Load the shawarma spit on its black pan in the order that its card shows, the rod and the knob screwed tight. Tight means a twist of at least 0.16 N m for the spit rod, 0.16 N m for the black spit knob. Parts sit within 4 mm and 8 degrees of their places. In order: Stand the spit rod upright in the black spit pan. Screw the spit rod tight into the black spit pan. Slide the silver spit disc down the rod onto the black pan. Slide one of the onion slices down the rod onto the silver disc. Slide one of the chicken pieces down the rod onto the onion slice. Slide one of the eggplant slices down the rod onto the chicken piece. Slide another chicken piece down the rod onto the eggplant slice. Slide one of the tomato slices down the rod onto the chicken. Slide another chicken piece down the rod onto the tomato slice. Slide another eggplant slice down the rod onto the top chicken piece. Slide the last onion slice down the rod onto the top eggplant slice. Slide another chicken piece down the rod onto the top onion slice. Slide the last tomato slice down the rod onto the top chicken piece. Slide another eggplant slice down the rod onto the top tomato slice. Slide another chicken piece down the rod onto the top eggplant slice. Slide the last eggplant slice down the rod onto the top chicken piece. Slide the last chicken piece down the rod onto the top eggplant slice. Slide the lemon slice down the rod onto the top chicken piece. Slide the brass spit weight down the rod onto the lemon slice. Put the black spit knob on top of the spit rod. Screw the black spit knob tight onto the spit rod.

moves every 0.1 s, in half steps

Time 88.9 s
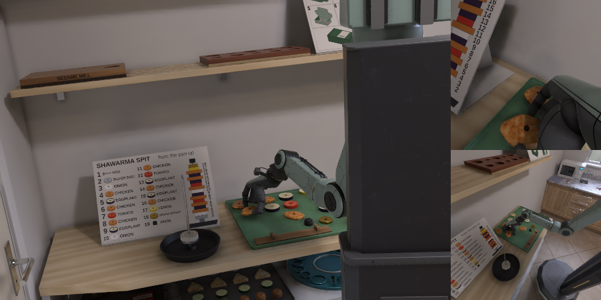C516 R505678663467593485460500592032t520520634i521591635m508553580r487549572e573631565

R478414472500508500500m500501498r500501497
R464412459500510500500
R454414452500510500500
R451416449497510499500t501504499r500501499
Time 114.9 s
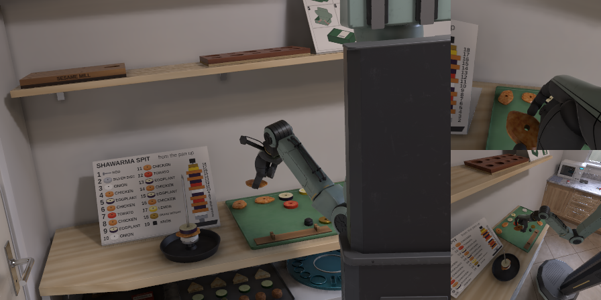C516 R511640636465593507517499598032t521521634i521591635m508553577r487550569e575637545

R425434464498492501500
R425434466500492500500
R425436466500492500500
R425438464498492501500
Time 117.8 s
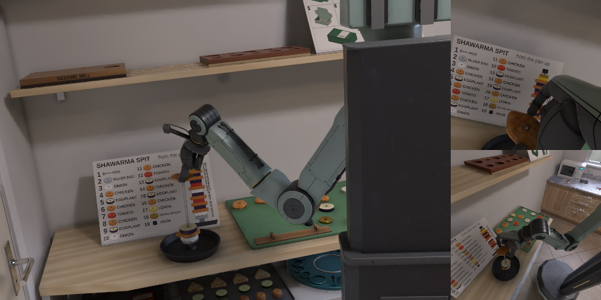C516 R455621608464593500500500600033t521521634i521591635m508553577r487550569e539624549

R497516499
R503534501
R503562501
R501586502
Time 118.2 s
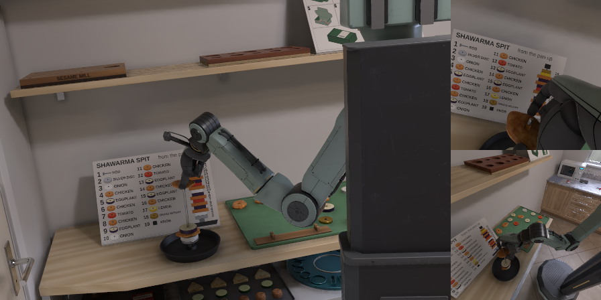C516 R454629608465594500500500600032t521521634i521591635m508553577r487550569e543626548

R500598500
R500602500
R500600500
R502594499
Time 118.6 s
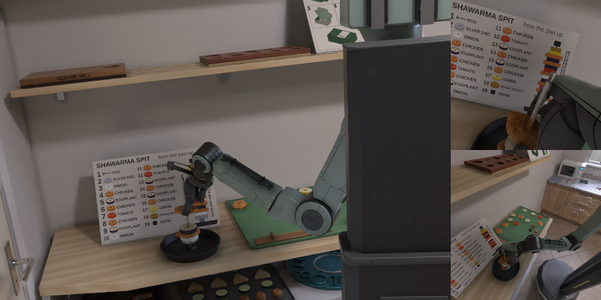C516 R454652608465594500500500600032t521521634i521591635m508553577r487550569e551631544

R502570499
R500544500t501503500i500497499r500501499
R500518500t500501500i500499500r500501500
R502502499t500500501i500500501r500499500
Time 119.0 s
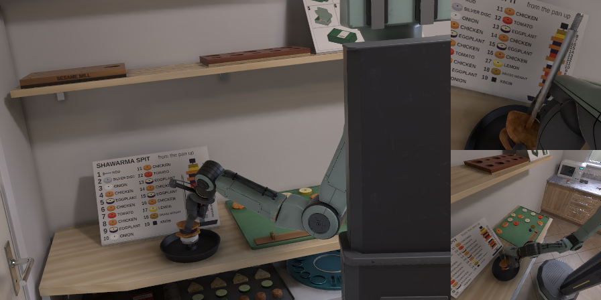C516 R454663608465593500500500600033t521520634i521591635m508553577r487551568e554632542

R500494500t499499502i500501502r500499501
R500494500t499499503i500501503
R500496500t498500502i499501503
Rt499497505i499503506
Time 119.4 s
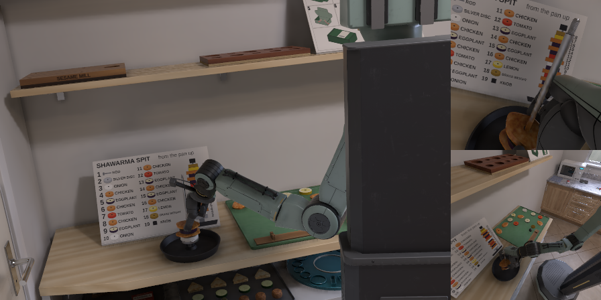C516 R454662608464593500500500600035t520519637i521593639m508553577r487550569e554632542

Rt499495508i499505507m500499504r500499503
Rt500495507m500500507r500499506
Rm500500507r500499507
R511498500t500499501i500501501m500500507r500499506
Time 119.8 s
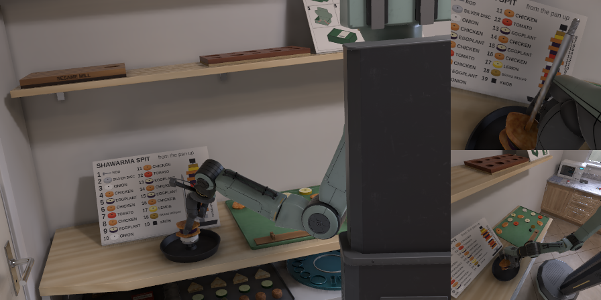C516 R454662608464593500500500600043t519514645i520598646m508553583r487549575e554632542

R524496501m500500505r500499504
R548494506m500500504r500500503
R575492515500502500500t500500499i500499499
R586494532500504500500t501504493i500496493
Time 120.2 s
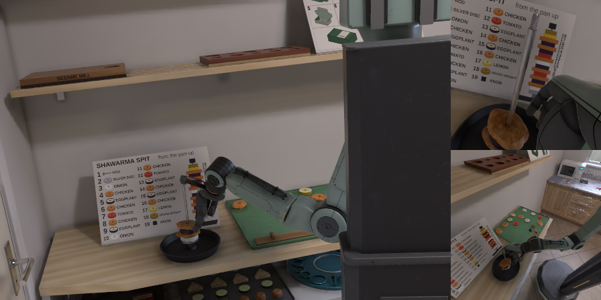C516 R465660610464593500500500600043t519513645i520599646m508553589r487548579e562635541

R586500547500506500500t500504499i500497500
R583504559500508500500t500500499i500501500
R580506564500508500500t500500499i500501500
R578506565500508500500t500503498i500496497m500500499r500500499
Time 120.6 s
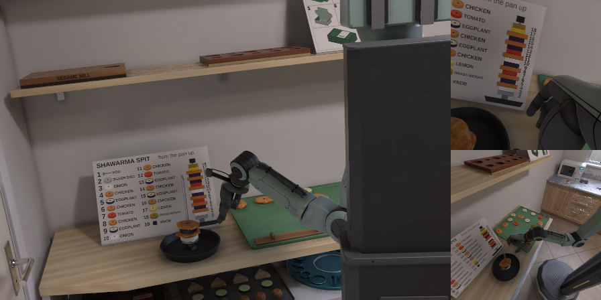C516 R484661622464593502505500600040t520516642i520597644m508553589r487549579e571637541

R578506565500508500500t500506498i500493497m500500496r500500496
R581506566500508500500t500500497i500500497m500500501r500500501
R580506564501508497500t500499500i500501500m500500501r500500501
R578506565501510497500t500495501i500504500m500500503r500500503
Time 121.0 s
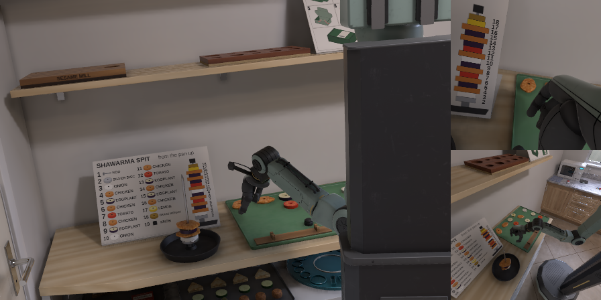C516 R501662637464593503511500599036t520518639i520594640m508553589r487549579e575638542

R577506566502510499500t500498500i500501500
R579504567502508499500t500500498i500500498
R580504564502508499500
R578506565502508499500i500500499
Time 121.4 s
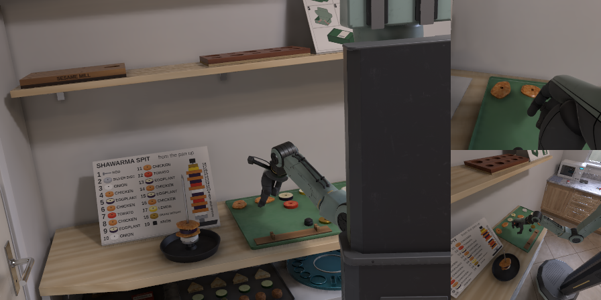C516 R519663652464593506517500599037t520517638i520595639m508553590r487549580e578637546

R578506565500510500500
R579506567500510500500
R579506567501508497500
R575510562501508497500
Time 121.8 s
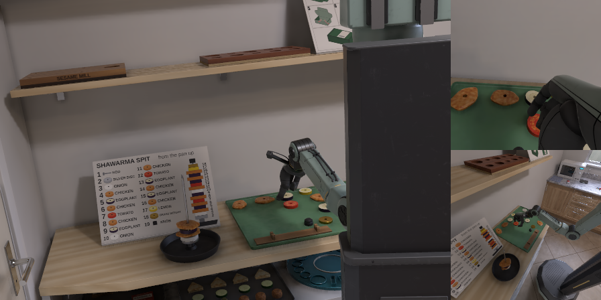C516 R536665667465593508523501597037t520518638i520595639m508553590r487549580e580636554

R571516557502508499500
R555516545502508499500
R535514527
R516508513
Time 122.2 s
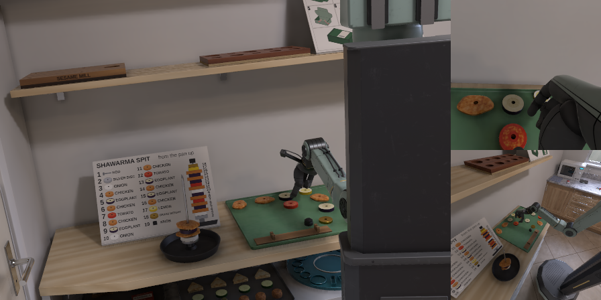C516 R549668677465593509527500596037t520518638i520595639m508553590r487549580e582634559

hold
hold
R494514500
R488530503
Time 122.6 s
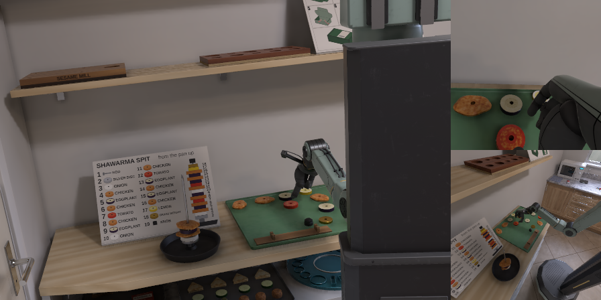C516 R549670678466593510528500596037t520518638i520595639m508553590r487549580e582634559

R484540504
R483546505
R484542504
R488532503t501501497i501499497
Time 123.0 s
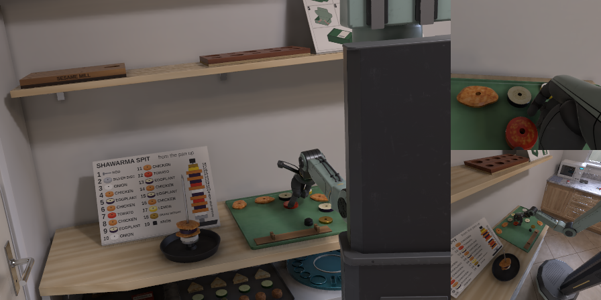C516 R545679679466593510528500596037t520518638i520595639m508553590r487549580e581634560

R493520503t502504492i502495492
R496514502t502504492i502496492
R498512501t501505494i501496495
R497508499t499501503i499499502m500500499r500500499
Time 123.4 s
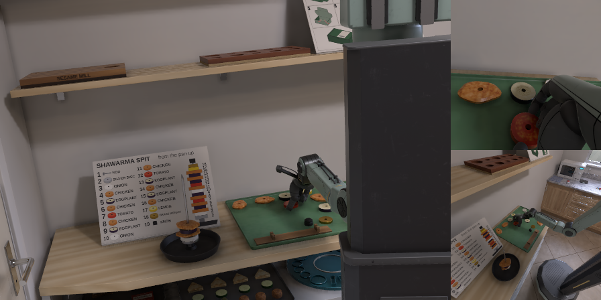C516 R544683679466593510528500596032t522521630i522592631m508553590r487549580e581634560

R497506499t499502504i500496503m500499496r500500496
hold
Rt500503500i501495498m500500496r500500496
Rm500500496r500500497
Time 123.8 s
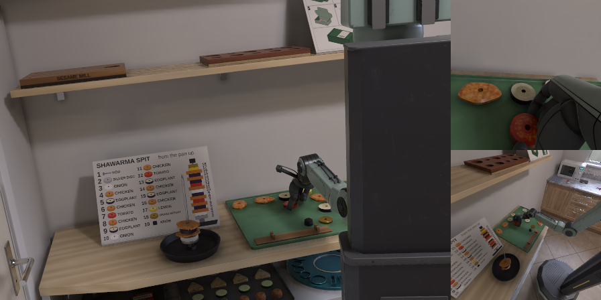C516 R544682679466593510528500596030t522522632i521590634m508552586r487549576e581634560

R499508498m500500496r500500497
R502494499t499503500m500500496r500500497
R503478497m500500496r500501497
R498450490
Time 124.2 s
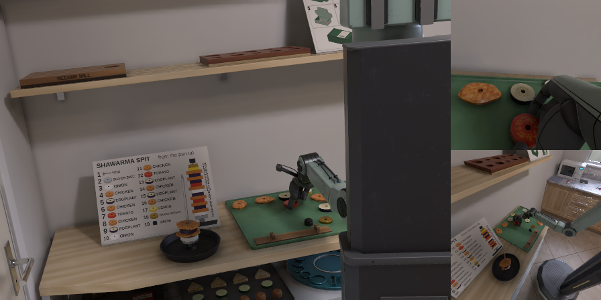C516 R544681679466593510528500596029t521522632i522589632m508552581r487549572e581634560

R488428481m500501497r500501497
R465426467500496500500
R445434455500494500500t501503499m500501498r500501498
R435438451498494501500
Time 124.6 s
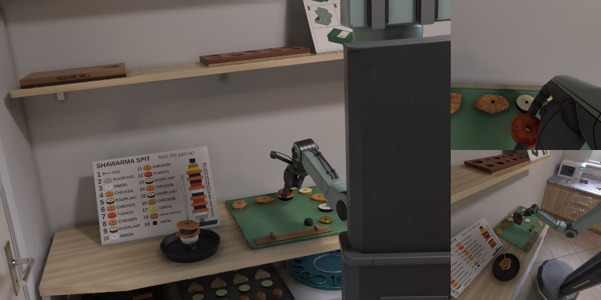C516 R538665672466593510526499597029t521523632i522589632m508553577r487550569e579635557

R429440449498492501500
R429442449500492500500
R431442446498492501500
R431442446498492501500
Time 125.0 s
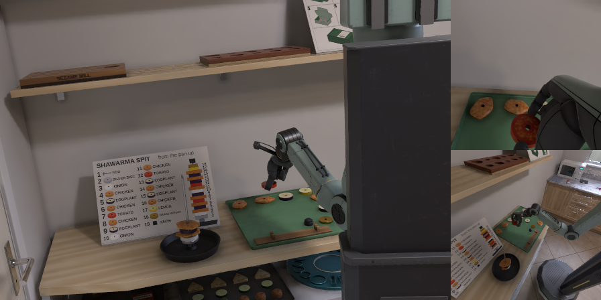C516 R522652661465593508521499598029t521523632i522589632m508553577r487551569e575635555

R429442449498492501500
R429440449498494501500
R429440447498492501500
R429440447498492501500
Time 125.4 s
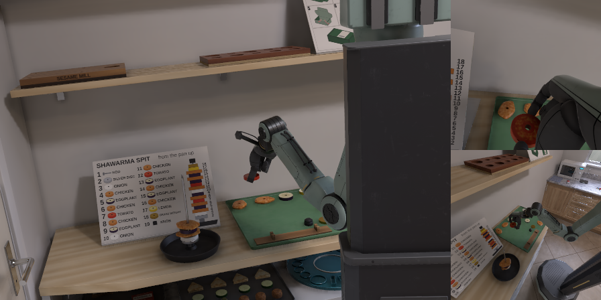C516 R507640649464593507516499599029t521523632i522589632m508553577r487551569e569634555

R431440448498492501500
R431440448500492500500
R429442449500494500500
R429444447497494499500
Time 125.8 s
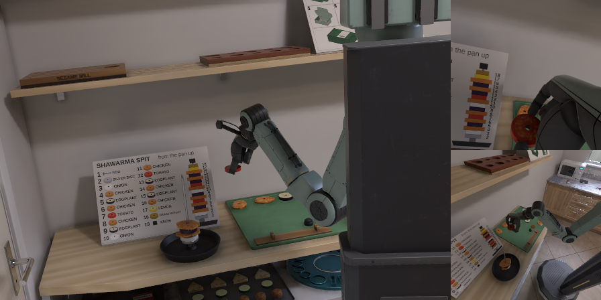C516 R492627637464593505511499599029t521523632i522589632m508553577r487551569e559630557

R429444447497492499500
R428452445498492501500
R425462442498492501500
R421474439500492500500
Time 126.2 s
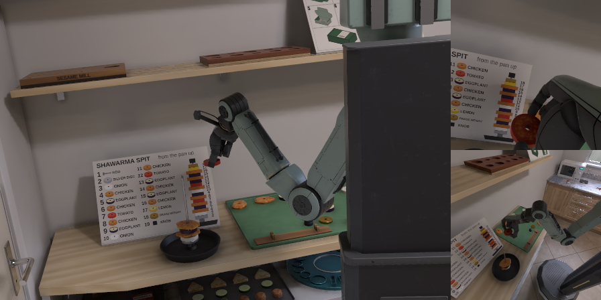C516 R475616625464593502506500600029t521523632i522589632m508553577r487551569e547625557

R420484437500492500500
R424496440t501503499
R431506446498494501500
R449506460
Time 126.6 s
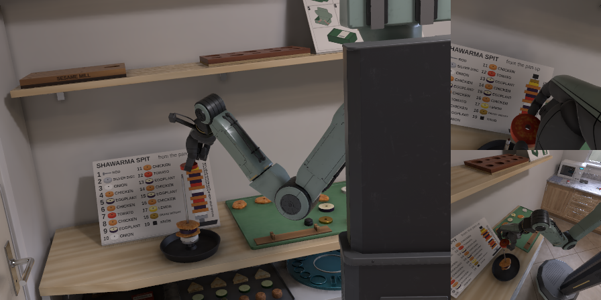C516 R458615611465594501501500600029t522523631i522589632m508553577r487551569e538622552

R470504475501496502500
R487500490501498502500
hold
hold
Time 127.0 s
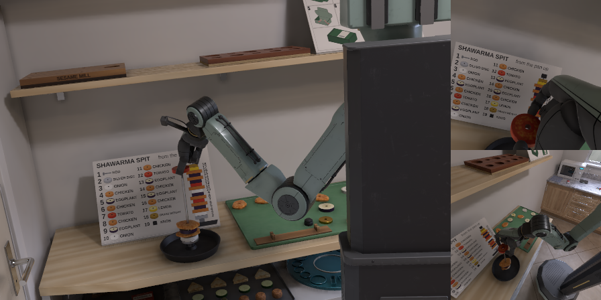C516 R454615608464593500500500600028t522524631i522589632m508553577r487551569e536622551

hold
R500510500
R500520500
R500526500
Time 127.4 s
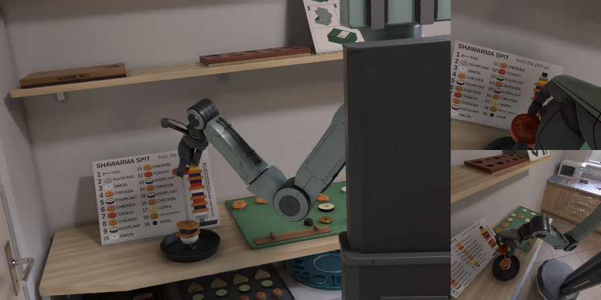C516 R454618608464593500500500600028t522524631i522589632m508553577r487551569e537622550

R501526502
R502518504
hold
R502502499
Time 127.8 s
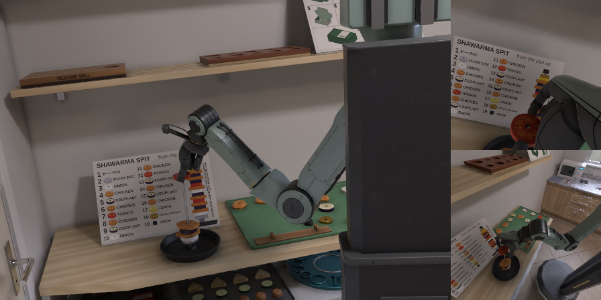C516 R454621609464593500500500600028t522524631i522589632m508553577r487551569e539624550

R502502495
R500502496
R495504498
R496516500t499502500i500497499
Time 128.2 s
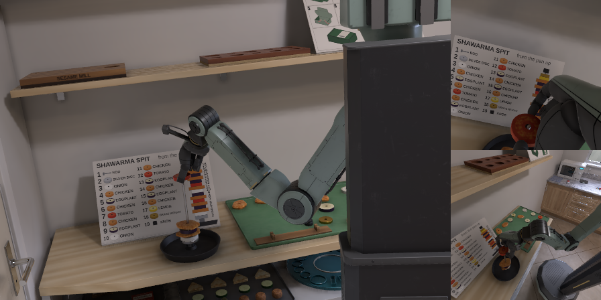C516 R454622608464593500500500600028t522524631i522589632m508553577r487551569e539624549

R501530502
R503556501
R502580499t500502499
R502592499
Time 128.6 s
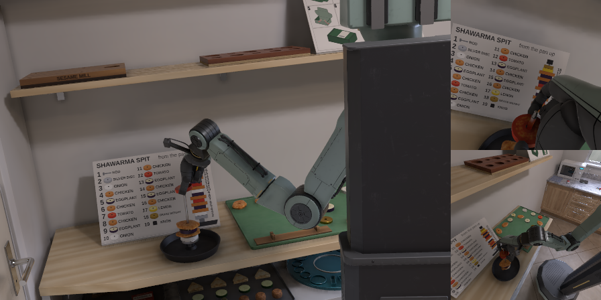C516 R454634608464593500500500600028t521524631i522589632m508553577r487551569e545627547

R500594500
R500594500
R500586500
R502564499
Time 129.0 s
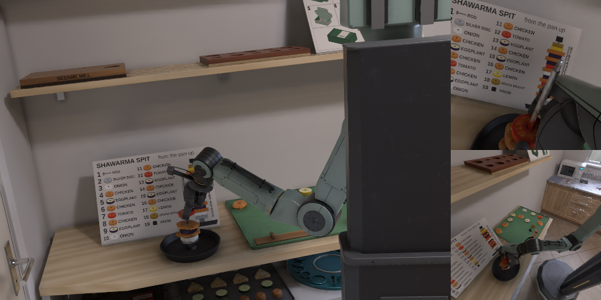C516 R454655608465594500500500600028t521524631i522589632m508553577r487551569e552631543

R500540500i500498499
Rt500501500i500499500
R500500500t500500501i500500501
R500494500t500499502i500501502
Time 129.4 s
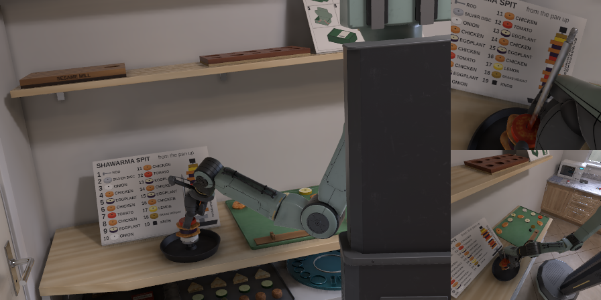C516 R454660608464593500500500600029t521523631i522589632m508553577r487551569e553632543

R500492500t498499503i499501503
Rt499499503i499501503
Rt498497506i499503506
Rt498495507i499504507m500499504r500499503
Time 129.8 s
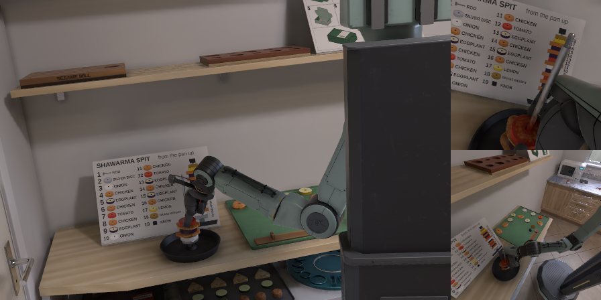C516 R454659608464593500500500600032t520521635i521592637m508553577r487551569e553632543

Rt500495505i499504505m500500507r500499506
Rt498497502m500499509r500498508
R511498500t500499500i500501500m500500507r500499506
R526496500t501499500i500501500m500500505r500499505
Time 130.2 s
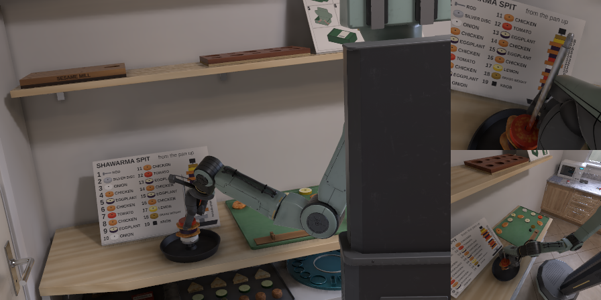C516 R455659608464593500500500600038t518516640i520596642m508552586r487549577e554632543

R552494507500502500500m500500503
R579492513500506500500t501500499i500500499
R591496528500510500500
R592502545500516500500
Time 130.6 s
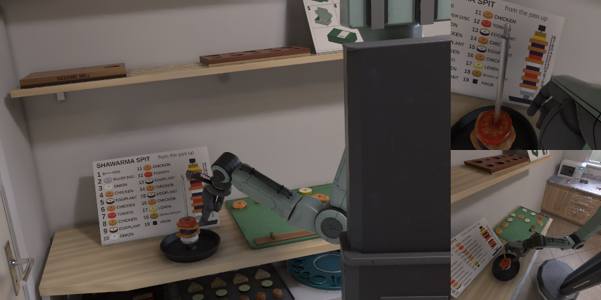C516 R470657612464593502504499600039t520516639i520596641m508552589r487548579e564636540

R590506556499520498500m500500501
R587506560499522498500
R585506560500524500500
R587508560500524500500
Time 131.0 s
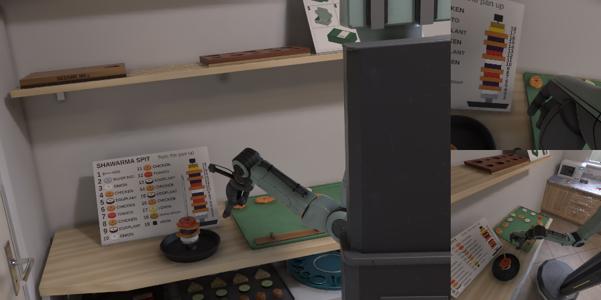C516 R490659625464593507520500598038t520517639i520596641m508552590r487548579e571637540

R587506560502522499500
R585506560501522497500
R586506562501524497500
R586506562502524499500
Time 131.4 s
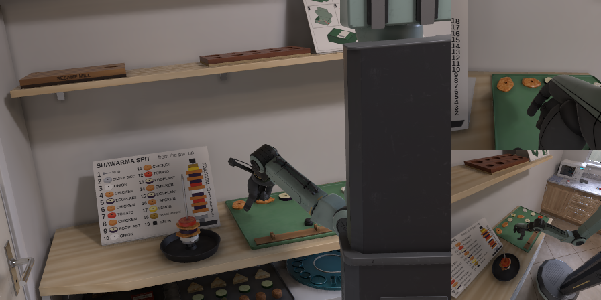C516 R509660639466593513537500593038t520517639i520596641m508552590r487548579e575638541

R585508560500522500500
R587506560499522498500
R585504560501524497500
R585506560502524499500
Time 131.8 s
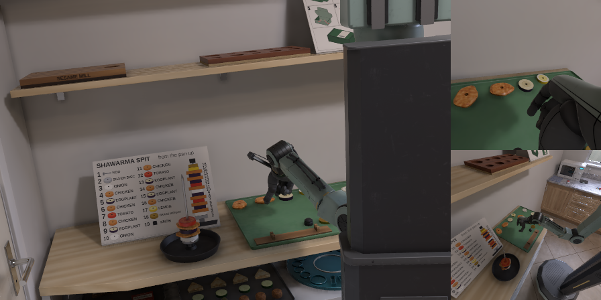C516 R529661652469593518552501585038t520517639i520596641m508552590r487548579e577637545

R585508560502522499500
R585506560501522497500
R585506560501524497500
R585506560502524499500
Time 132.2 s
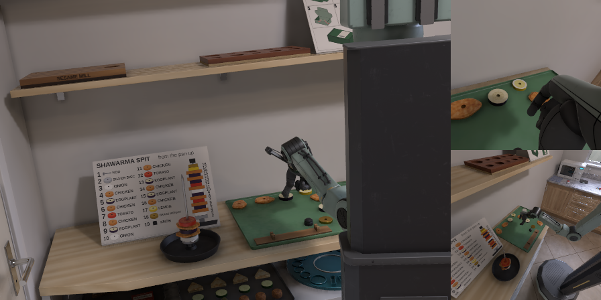C516 R548663666473593523566501575038t520517639i520596641m508552590r487548579e579636551

R585506560502522499500
R585506560501522497500
R583510559501522497500
R577516555500522500500
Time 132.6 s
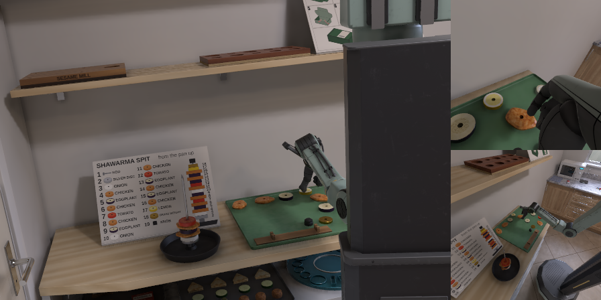C516 R567665680477593528577500563038t520517639i520596641m508552590r487548579e580634560

R559518543500518500500
R537514528501512497500
R517508515
R504502505502502499500
